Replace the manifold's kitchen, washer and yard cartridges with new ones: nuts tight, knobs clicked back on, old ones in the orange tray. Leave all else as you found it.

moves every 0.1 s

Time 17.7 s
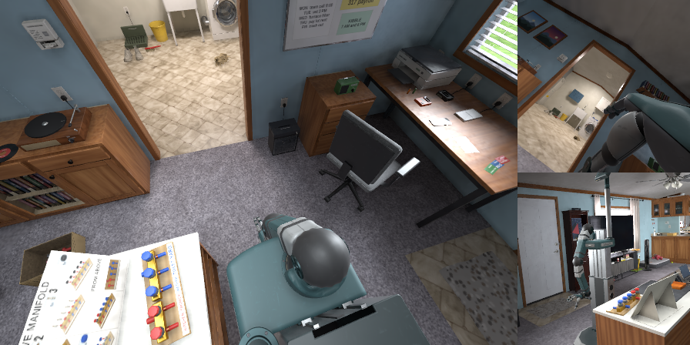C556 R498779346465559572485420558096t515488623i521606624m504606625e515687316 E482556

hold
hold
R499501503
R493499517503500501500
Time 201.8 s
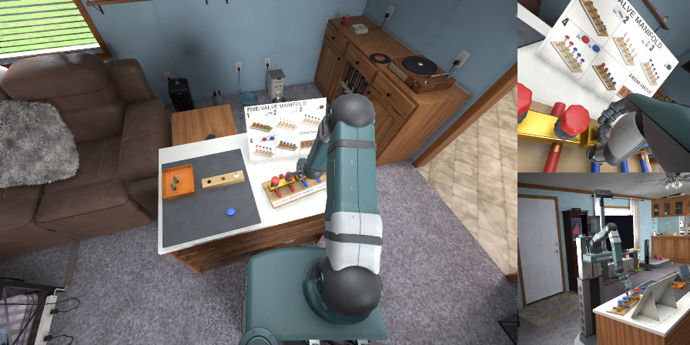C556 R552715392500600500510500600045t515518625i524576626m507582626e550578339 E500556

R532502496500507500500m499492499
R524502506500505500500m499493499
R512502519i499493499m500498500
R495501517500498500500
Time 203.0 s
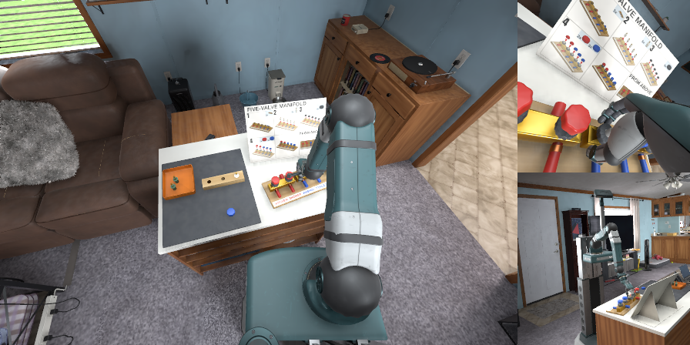C556 R552715392500600500510500600045t516519625i524576625m507582626e550578339 E500556

R532502494499507500500m499492499
R521502493500505500500i499496500m499492499
Ri498492500m500497499
R503502498i499491500m500501500
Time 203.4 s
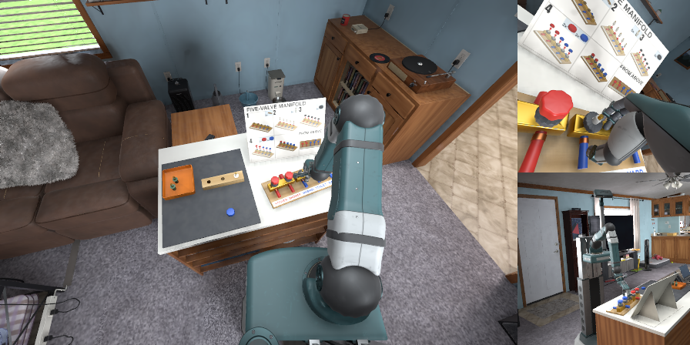C556 R558715390500600501515499599043t515519625i524580626m506573625e555578339 E500556

Ri499491499
R502501500i499491499
R503502511i499490499
R502502522i499491499
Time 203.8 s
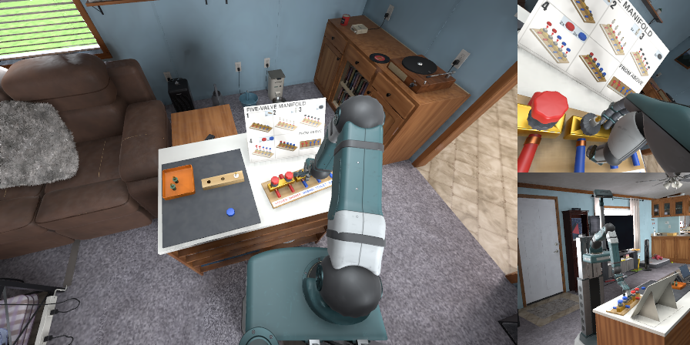C556 R559715394500600500515500599040t515519625i523572625m506575625e555579339 E500556

R491501518500498500500i500497500
R479501506500495500500i501503500
R473501503500494500500i501505501
R472500504500494500500
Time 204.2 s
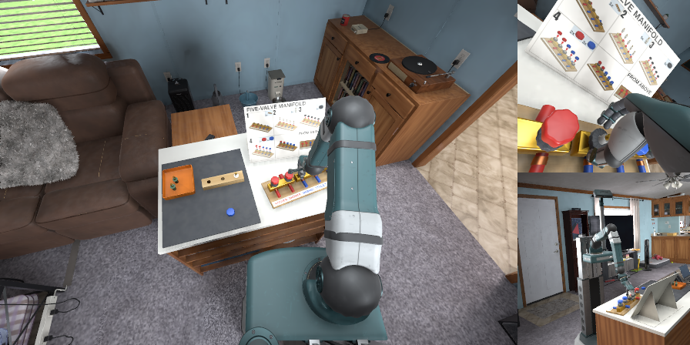C556 R551715397500600500508500600044t513515625i524574625m506575625e551580340 E500556

R478501493500496500500t504504500
R488501478i500501500
R505501481500502500500t500501500
R522501493500505500500t499500500
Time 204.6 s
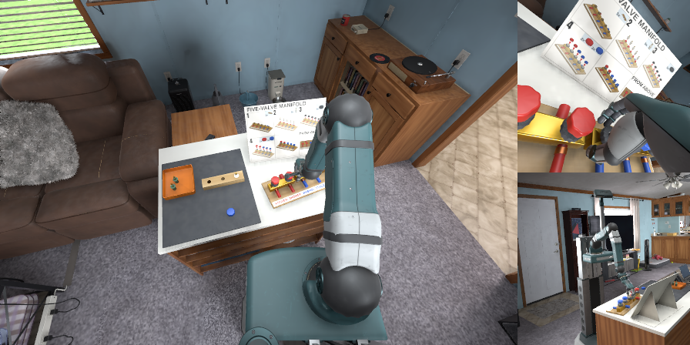C556 R549715392500600500508500600044t516519625i524575626m508580626e549578340 E500556

R530502497500507500500
R532502495500507500500m498492499
R521501499m499491498
R506501507499501500500i498493499m500497499
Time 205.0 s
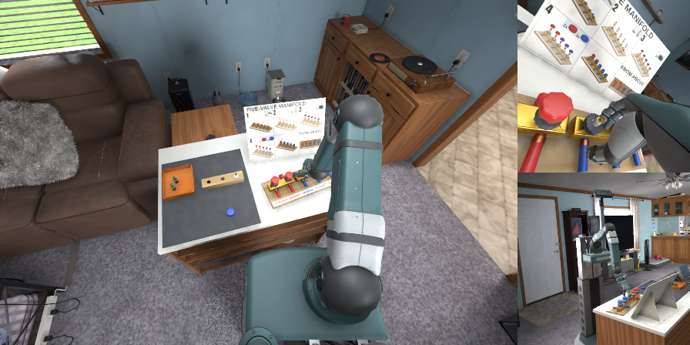C556 R558715392500600500514500599042t515518625i524578626m506574625e554579339 E500556

R493502509499498500500i499493499m500501500
R485502505500495498500
R487501501500485491500i500499500
R492501500501475483500
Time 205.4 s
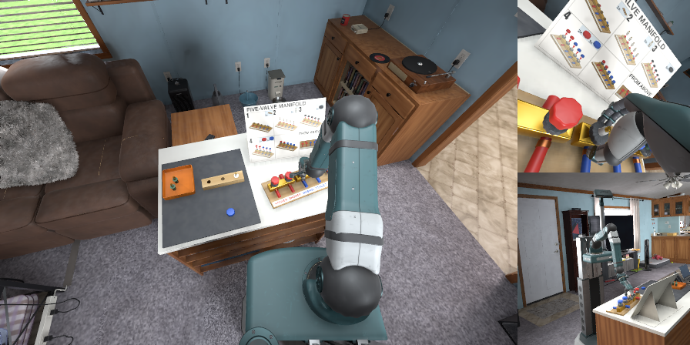C556 R554715394509600501499500600041t515518625i524574625m506575625e551579340 E500556

R494502499503467476500i500501500
R494503497506464472500t500505500i500495500m500495500
R496503496509468473500
R497503496511475477500t500506500m500495500
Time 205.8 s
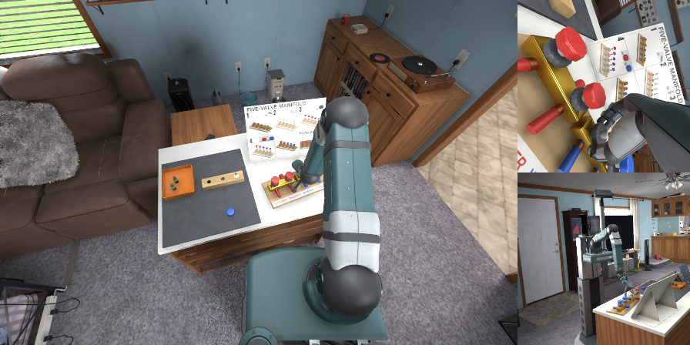C556 R553715394541589522453500588035t515522625i524572626m506573626e548581340 E500556

R498503497508485486500t500504499i500499499m500499499
R500502498502495495500t501513497i499494499m500494498
R502500501495509509500t502521494i499490498m500490496
R503499503490522521500t502524492i498487497m499487495
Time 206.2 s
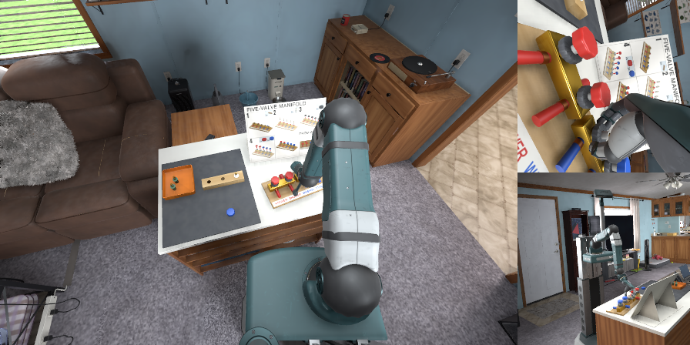C556 R553716393540589522454499589030t514526624i524570625m507572625e547582341 E500556

R505499504490531528500
R506499503492537530500t504523493i498487497m499485496
R507499502496540530500t506522493i498488497m500487496
R508499500500540529500t508520494i498489497m500488497
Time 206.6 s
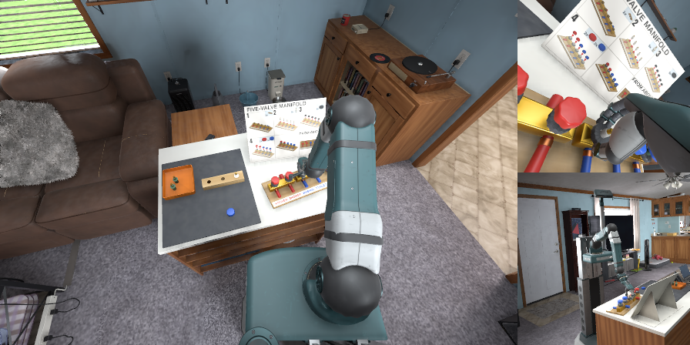C556 R553716394503600501506499600029t509526623i525569625m506571624e551580340 E500556

R507500498504537526500t509517496i498492498m500490498
R507501497505531522500t511514497i498493498m500492498
R505501497504518513500t513511498i498494499m500492498
Rt510509498i498495499m499493498
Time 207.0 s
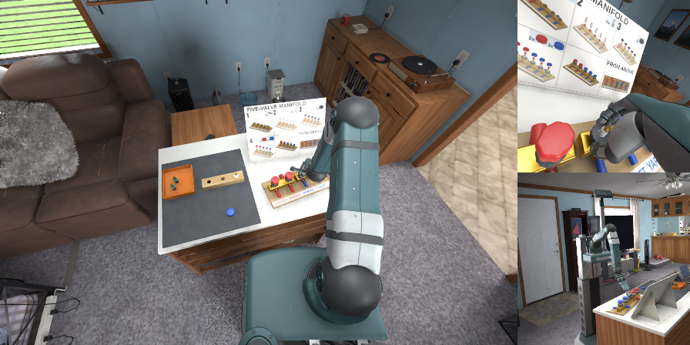C556 R553715394479597509541500591030t513526624i525570625m507572625e553580340 E500556

Rt507508498i498495499
R503501499500501500500
Rt505510498i498493499m500492498
Rt506514497i498492498m500491498
Rt504512497i498493498m500493498
Rt501504499i499498499m500498499
Rt500499500i500502500m500502500
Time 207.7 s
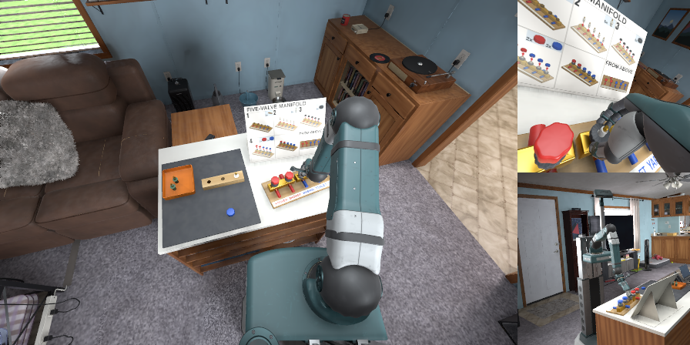C556 R554715394479597510541500591031t514525624i524570625m506572625e553580340 E500556

Rt500497500i500504500m500504500
Rt501496500i500504500m500504500
hold
Rt500498500m499500500
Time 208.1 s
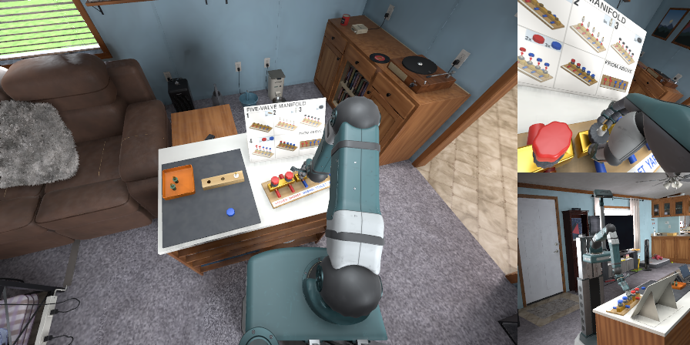C556 R554715394479597510542500591039t515521624i525575625m506576625e553580340 E500556

Rt500498500m500499500
R499501500499498498500
R498501501497487491500t500498500
R497501502495475482500i499500500
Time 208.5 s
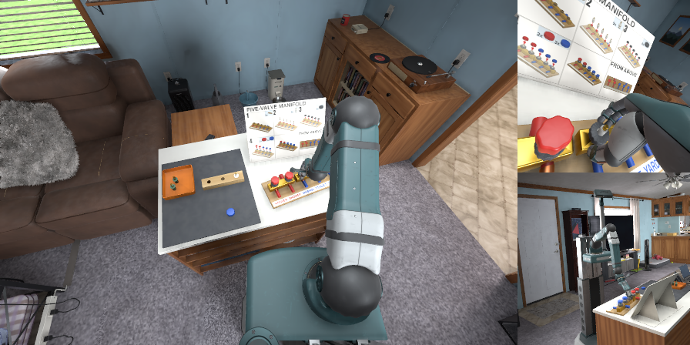C556 R554715394487599505530499595041t515519624i525575625m506575625e553580340 E500556

R495501501496466476500
R495501500498462473500
R495501498502461471500
R495502497506462470500t500504501i500495500m500495500
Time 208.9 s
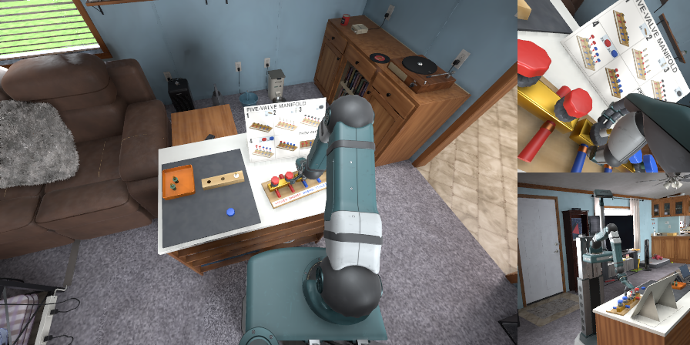C556 R553715393526596508474499597041t515519624i524575625m506575625e550580340 E500556

R495503497509467472500
R496504497510474477500t500504500i500495500m500498500
R499503497507485485500t501503499i500499499m500498499
R501502498503495495500t501513497i499494499m500494498
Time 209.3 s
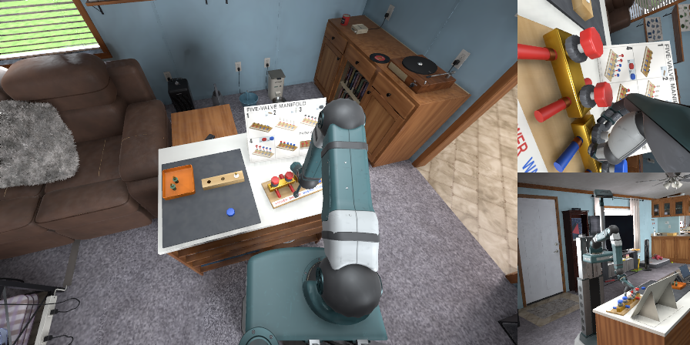C556 R553715393546584530445500584034t515523624i524572625m506572625e547583341 E500556

R502501501496509509500t502523494i499488497m500488496
R503499503490522521500t503532488i498482495m500483493
R504498503489531528500
R505499503491537530500t505530489m499483494
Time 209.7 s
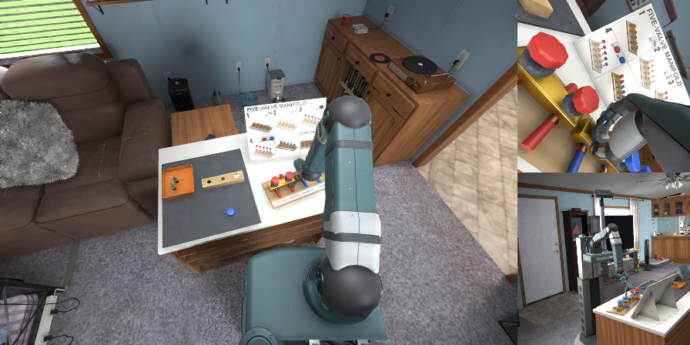C556 R553716393524597507476499597029t512527623i524569625m507572624e549580340 E500556

R507499502496540530500t506527491i498486497m499484495
R508500500500541530500t508523493i498489498m498485497
R508501499504537526500t511518495i498492498m499488497
R508501498505531522500t513513497i497495499m499491498
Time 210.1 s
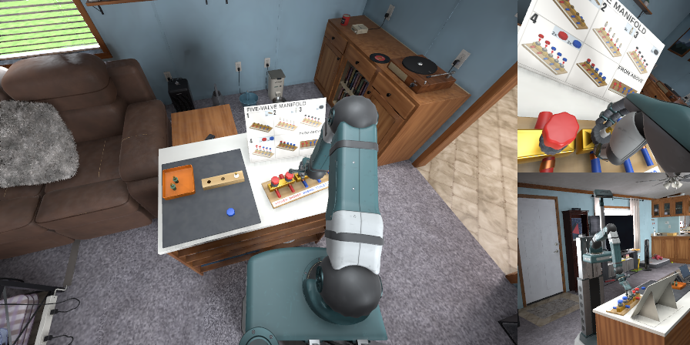C556 R553715394486599505530499595029t507527623i526569625m507572625e552580340 E500556

R507501498504519513500t515509499i497497499m499492498
R505502498502508505500t513505500i498497499m499493499
R503502498t506504499m499494498
Rt503506499m500493498
Rt502506499m500495498
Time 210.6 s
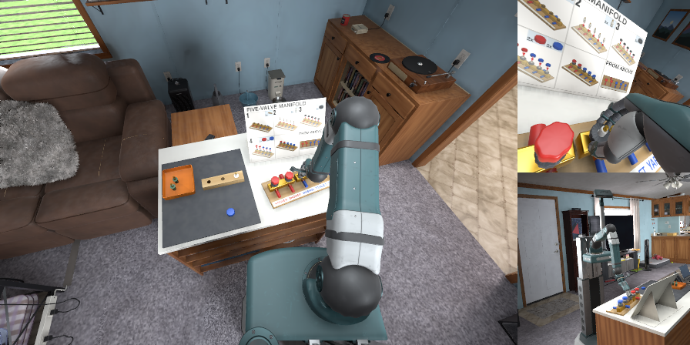C556 R553715394479597510541500591031t516525624i524570625m506572625e553581340 E500556

Rt501502500i500499500m500498500
Rt500499500i500501500m500501500
Rt500497500i500503500m500503500
Rt500496500i500503500m500504500
Rt500497500
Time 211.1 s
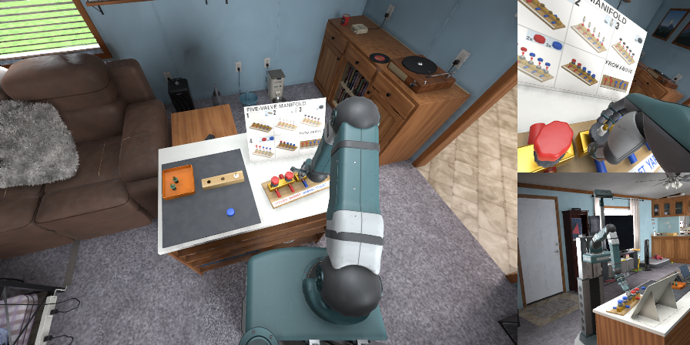C556 R554715394479597510541500591037t516522624i525574625m506575625e553581340 E500556

R500500500t500497500i500502500m500501500
R500495500499497498500
R499489501498492495500t500498500
R499484501497488492500i499500500
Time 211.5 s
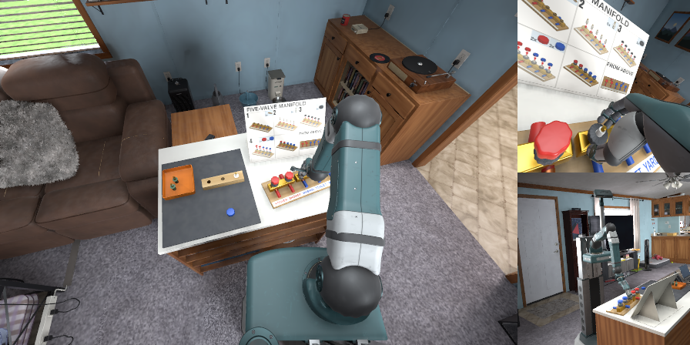C556 R554713394482598507537500593041t516520624i525575625m506576625e553578339 E500556

R498480501497486490500t499499500
R498478501497486490500
R495479500497486490500
R485484493498487493500
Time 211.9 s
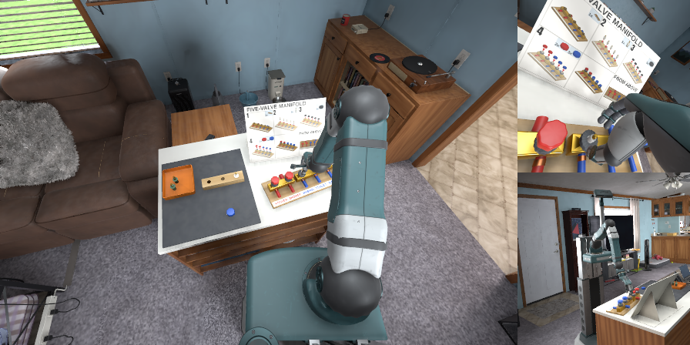C556 R553704394496600501517500599042t515519624i524575625m506576625e551570334 E500556

R474491486499488496500
R463496481500489498500
R457499477500490499500
R454501475500489500500
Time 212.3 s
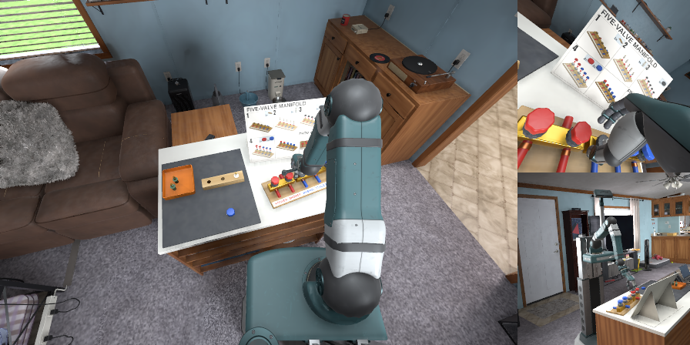C556 R540701386500600500500500600042t515519624i524575625m506576625e543565332 E500556

R452501475500489500500
R451501475499488501500
R451501474499488501500
R451500475500488501500
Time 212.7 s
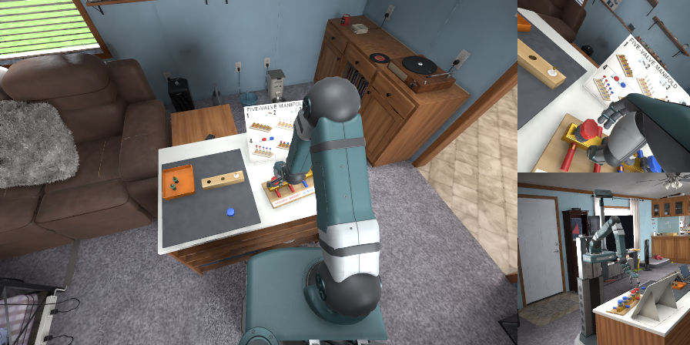C556 R520701375500600500483500598042t515519624i524575625m506576625e532563329 E500556

R451500474500487501500
R450500474500487500500
R450501474500486500500
R450501473499486500500
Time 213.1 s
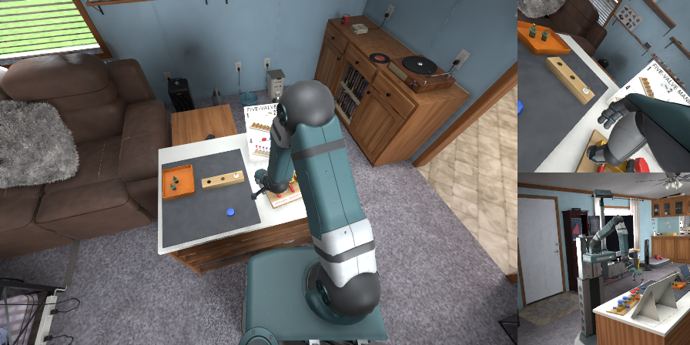C556 R500700364501600500464500593042t515519624i524575625m506576625e519562325 E500556

R451501473499487501500
R451501474500487501500
R452504474500486501500t500497500i500502500m500502500
R455512476500487500500
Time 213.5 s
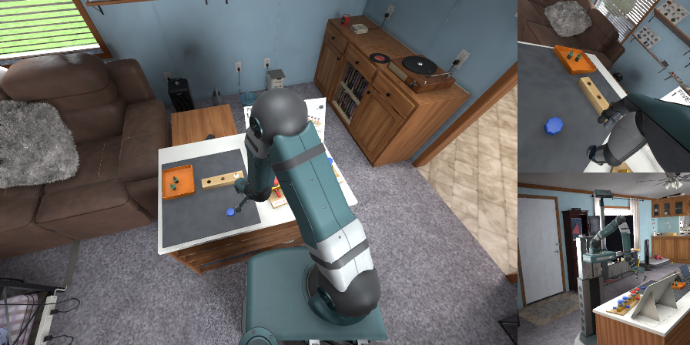C556 R481701354500600500446500584042t515518624i524575625m506576625e507562319 E500556

R460520479500489500500t500496500i500504500m500503500
R470523484500492501500
R480522488500495501500
R490515494
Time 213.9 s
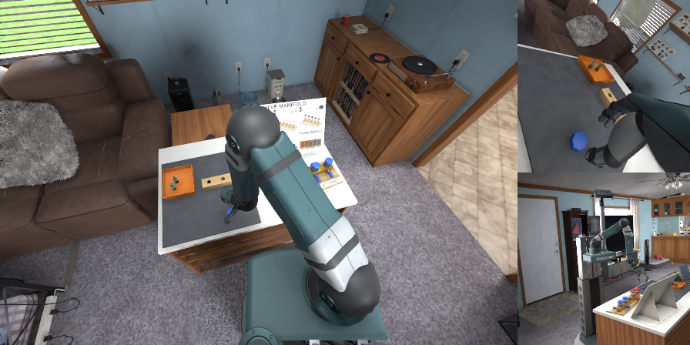C556 R468709347500600500436500577049t515515624i524579625m506579626e497570318 E500556

R496507497
R499503499
hold
hold
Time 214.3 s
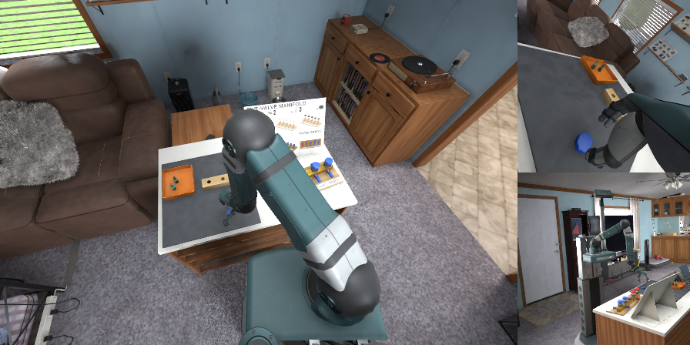C556 R467711346500600500435500576049t515515624i524579625m506579626e495572319 E500556

hold
R500501500
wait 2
R500513501
R500525501t500502500m500499500
R501530501t500506500i500498500m500497499
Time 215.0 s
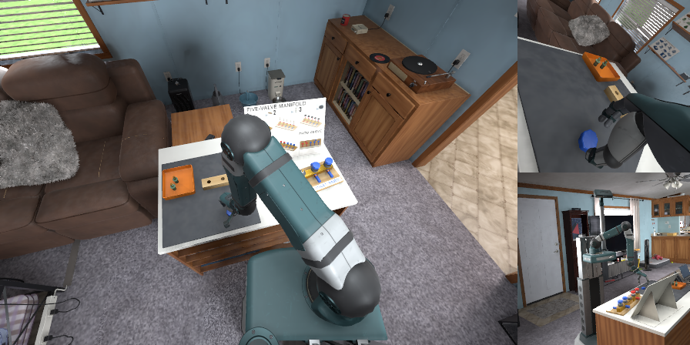C556 R467718346500600500435500576048t515516624i524579625m506579626e494577321 E500556

R500526501t500502500i500497500m500497500
R500521500t500504500m500498500
R500515499500500500500t500504500i500495500m500496500
R500509500i500495500m500495500
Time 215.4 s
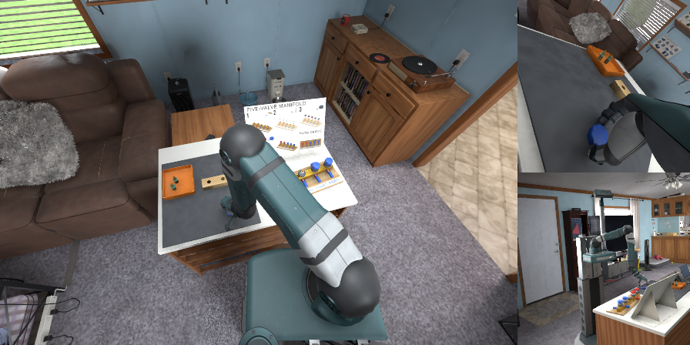C556 R467725346500600500435500576039t515521624i524575625m506575625e491585323 E500556

R500505500t500503500i500495500m500495500
Rt500503500i500495500m500495500
Rt500503500i500496500
Rt500501500i500499500m500499500
Rt500506499i500498499m500498499
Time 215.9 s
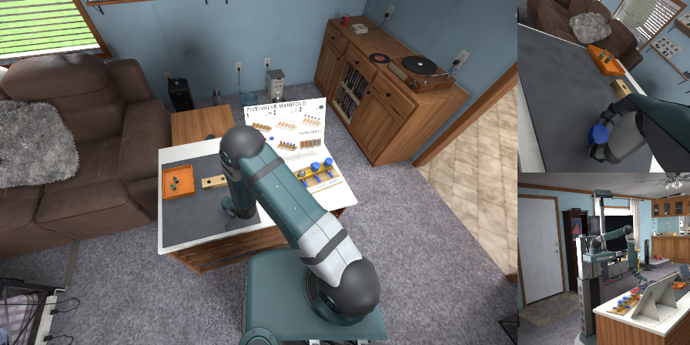C556 R467726347500600500435500576033t515522624i524570626m506570626e491586324 E500556

R501499499t501511498i499496499m500496498
R501490500m500495498
R501477501t501511498i499494499m500494498
R505464503500502500500t500507498i500496499m500495499
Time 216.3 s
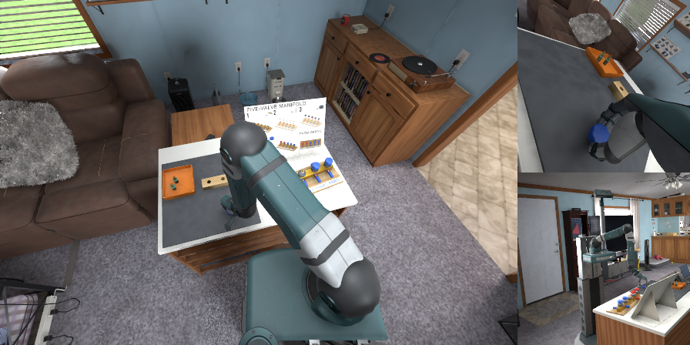C556 R467721346500600500435500576031t515524624i524570625m506570625e493581322 E500556

R512456506500503500500
R522457511500506500500t500508498
R531464516499509500500t501510499m500495499
R539478522499512500500t501511498i499496499
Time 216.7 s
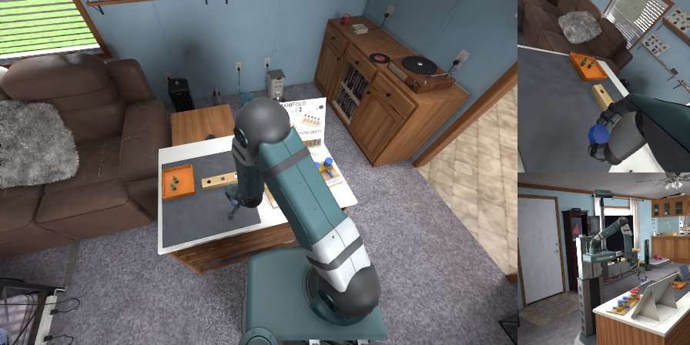C556 R475703351500600500443500582031t515523624i524569625m506570625e503564319 E500556

R545491525500513500500i499495499m500494498
R548499527500513499500t501511498
R550501528500514499500
R551502528500514500500
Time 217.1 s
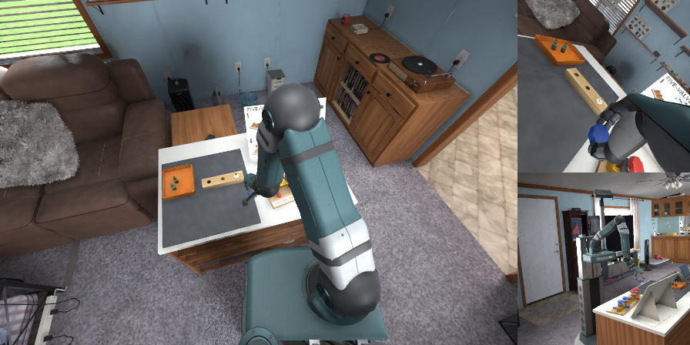C556 R494700361500600500460500592031t515524624i524569625m506570625e516562323 E500556

R551502527500514500500
R551503527500514499500
R551503527500513499500
R551502527501513499500
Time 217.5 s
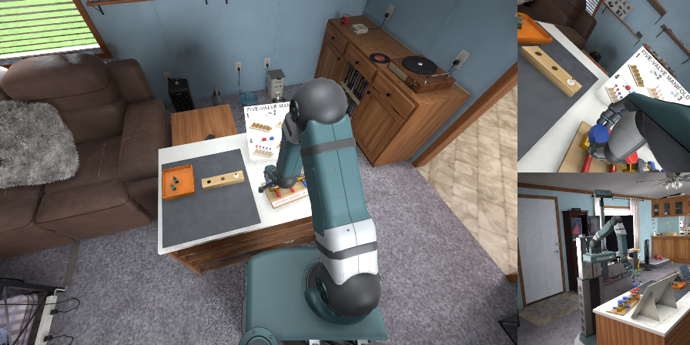C556 R515701373500600499479501598031t515524624i524569625m506570625e528563329 E500556

R552502527501513500500
R552502527501512500500
R551502526500512499500
R550502526500511499500
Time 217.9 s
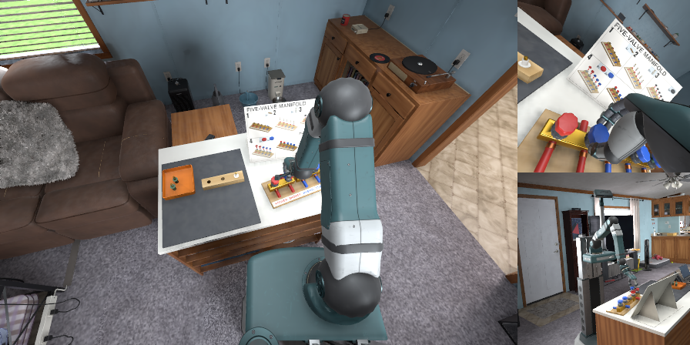C556 R535701384500600500497500600031t515524624i524569625m506570625e541565332 E500556

R548501525500510499500
R541501521500508500500
R532502515501506500500
R518502508501503500500
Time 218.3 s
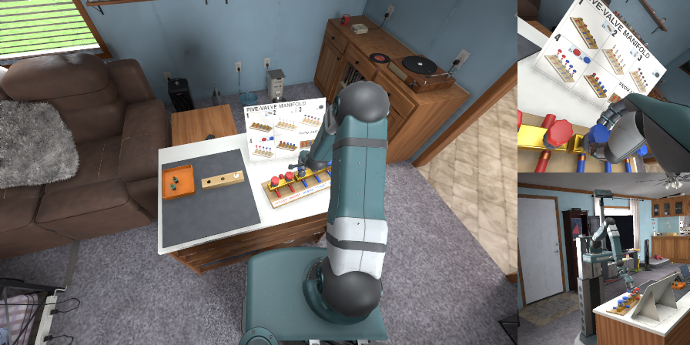C556 R552702393500600500510500600031t515524624i524569625m506570625e550567333 E500556

R507503503t501508499i500497500m500496499
R502503501500500500500
hold
Rt500508498
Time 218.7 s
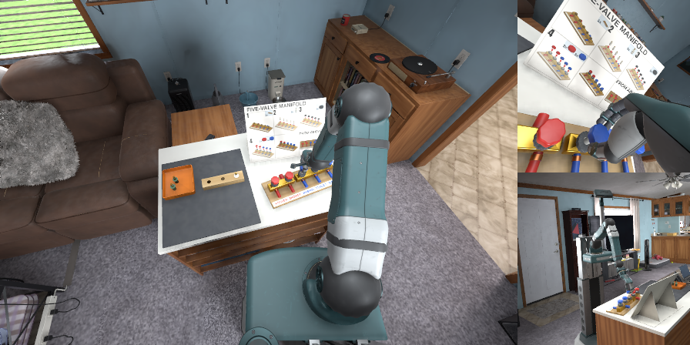C556 R554702394500600500511500599031t516523625i524569626m506570625e551568334 E500556

R501501499
R500501499
hold
hold
hold
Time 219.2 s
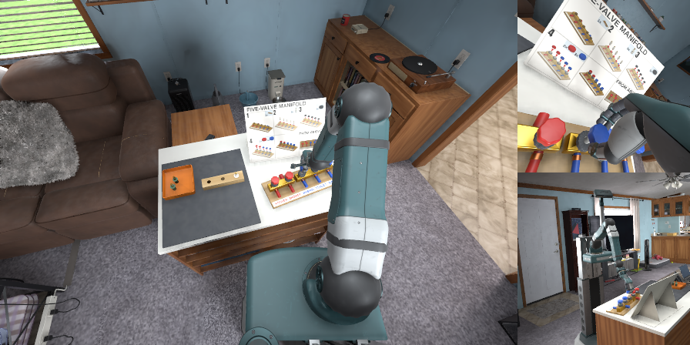C556 R554702394500600500511500599031t515523624i524569626m506570625e551568333 E500556

R500506501500501501500
R500512502500502502500
R500512501500502502500
R500509501500501501500
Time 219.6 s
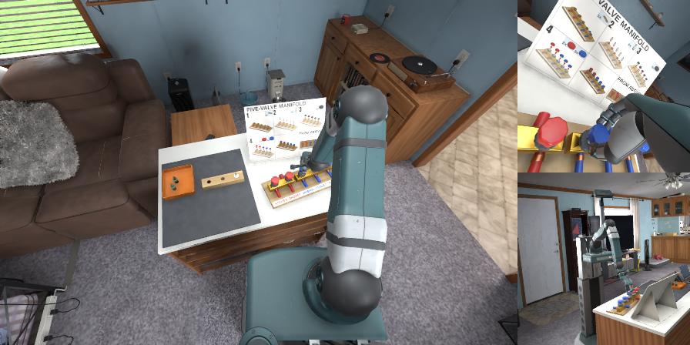C556 R553706394498600500513501599031t515523624i524569626m506570625e551571335 E500556

R500508500
R500507500t500506499i499498499m500497499
Rt500502500i500499500m500499500
Rt500499500i500501500m500501500
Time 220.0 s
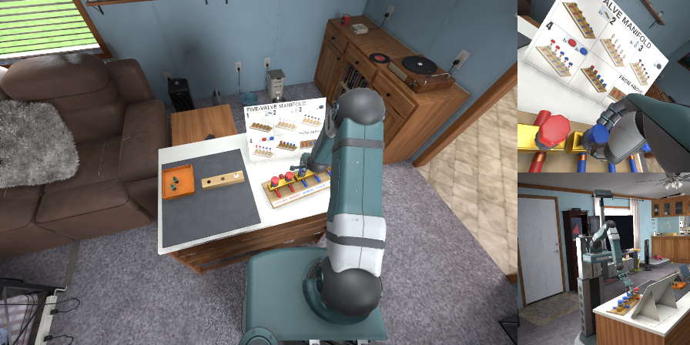C556 R553708394498600500513501599032t515523624i524570625m506571625e551573336 E500556

R500501499t500497500i500503500m500503500
Rt500497500i500503500m500503500
hold
Ri500502500
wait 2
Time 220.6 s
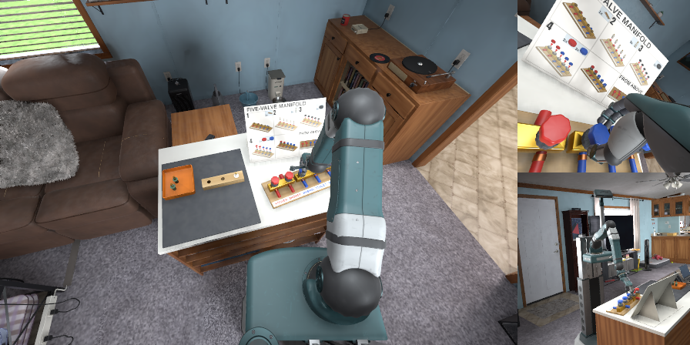C556 R553708394498600500513501599039t515520624i524574626m506574626e551573336 E500556

hold
R500493499500499499500
R500486499500497498500t500501500i500499500m500499500
R500489499t501508499i499496499m500496499
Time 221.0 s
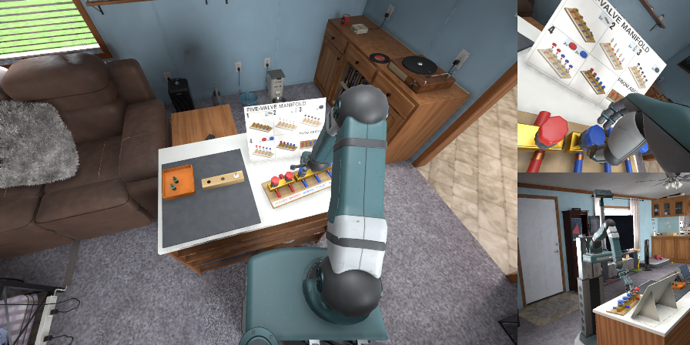C556 R553704394500600500511500599038t515520624i524574626m506573625e551570335 E500556

Rt500501500i500499500m500499500
Rt501510498i499495499m500495498
Rt500501500i500497500m500497500
R500500500t500509498i500496499m500495499
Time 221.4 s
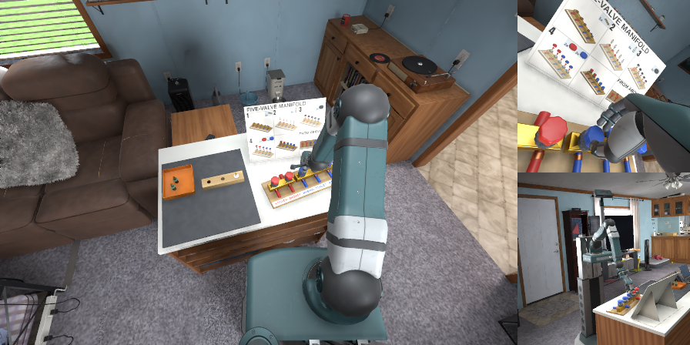C556 R553704394500600500511500599027t516527623i523569625m506569624e551569334 E500556

Rt499498501i501499501m500499501
Rt500510498i500496499m500496499
Rt500499502i500498501m500498501
Rt500504499i499497499m500497499
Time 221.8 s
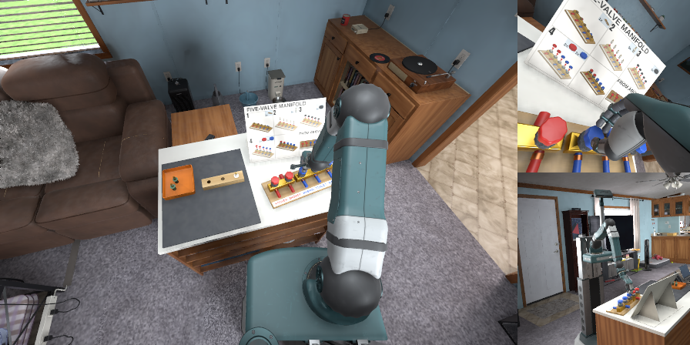C556 R553704394500600500511500599019t515531624i524566625m506566625e551569334 E500556

Rt501513496i499492498m500492498
Rt500497500i500499500m500500501
Rt499496502i501499502m500500502
Rt500498501i500501501m500500501
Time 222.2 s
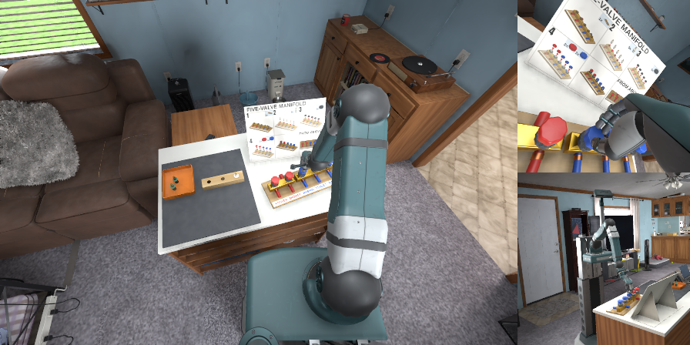C556 R553704394500600500511500599017t515532624i524564626m506564625e551569334 E500556

Rt500498501i500499500m500499500
hold
Rt500498501
R500503500t500507498i500497499m500496498
R500504500t500502500i500498500m500498500
R500507500t501512497i499495499m500495498
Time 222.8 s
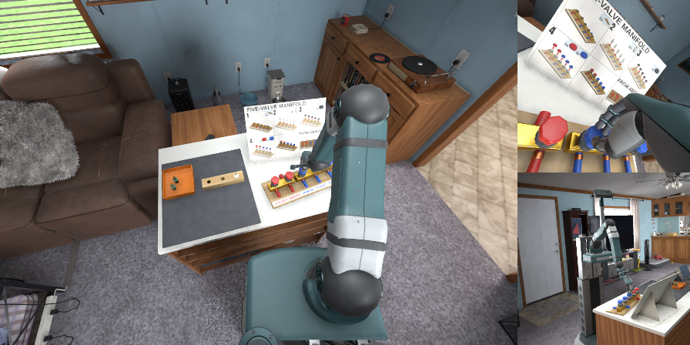C556 R553704394500600500511500599010t515535623i523561624m506560624e551570335 E500556

R500511500t502521492i498490497m499490496
R500516499500500500500t503527488i498487495m499488494
R501519498t502518492i499489496m499492497
R501517495t498484506i501503502m501507504
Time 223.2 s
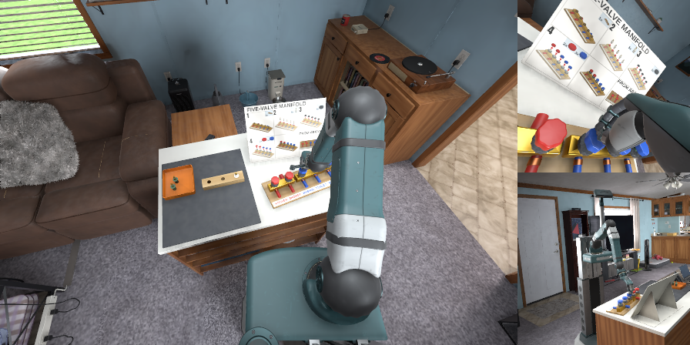C556 R553705396500600502511498599000t516550618i523556623m505552621e551572336 E500556

Ri501505503
Ri501505503m501510505
Rt498483505i501506503m501511505
Rt498481506m501512506
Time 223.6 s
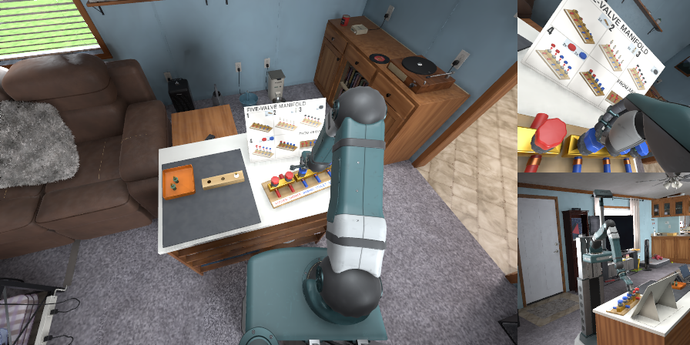C556 R554705396500600503511497599000t517547620i523557624m506554622e551572336 E500556

Rt498478506i502507504m501512506
Rt498476506i502508504m501512506
R500503502500500500500t497474506i502509503m501512505
Rt497473506i502511503m501512505
